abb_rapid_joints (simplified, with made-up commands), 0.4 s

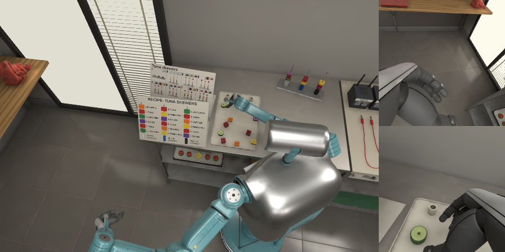R joints 48 9 -39 77 -4 -80 96, 647 -135 71, 35 29 -89, 62 -79 -1, 32, tips 15 14 124, 15 79 125, 7 43 74. L joints 110 115 -68 70 102 -96 36, 218 684 340, 37 -64 -67, -52 -74 42, 36, tips 15 -21 125, 21 -72 126, 4 -72 125. Torso joints 353. Base. Camera -176 470 1433, 49 -19 -85, -45 -89 -6
T_ROB_R: MoveAbsJ [47.8,8.6,-38.7,76.7,-4.3,-80.2,95.6], v10, fine, tool0;
T_ROB_R: g_MoveTo 31.9;
T_ROB_R: Set_thumb [15.3,14.2,124.1];
T_ROB_R: Set_index [15.4,79.1,125.3];
T_ROB_R: Set_middle [6.5,43.1,73.7];
T_ROB_L: MoveAbsJ [109.7,115.4,-68.3,70.4,101.7,-96.3,36.0], v10, fine, tool0;
T_ROB_L: g_MoveTo 36.0;
T_ROB_L: Set_thumb [14.9,-21.4,124.5];
T_ROB_L: Set_index [21.3,-72.4,125.7];
T_ROB_L: Set_middle [3.9,-72.4,125.0];
Set_torso [352.9];
Set_base [0.0,0.0,0.0];

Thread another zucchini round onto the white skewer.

T_ROB_R: MoveAbsJ [48.2,7.4,-39.1,75.0,-4.9,-79.6,96.0], v20, fine, tool0;
T_ROB_R: g_MoveTo 32.1;
T_ROB_R: Set_thumb [15.5,14.0,124.1];
T_ROB_R: Set_index [15.5,79.3,125.3];
T_ROB_R: Set_middle [6.5,43.1,73.8];
T_ROB_L: MoveAbsJ [109.7,115.4,-68.3,70.3,101.8,-96.4,36.0], v10, fine, tool0;
T_ROB_L: Set_thumb [14.9,-21.5,124.5];
T_ROB_L: Set_index [21.2,-72.6,125.7];
T_ROB_L: Set_middle [4.6,-72.9,125.4];
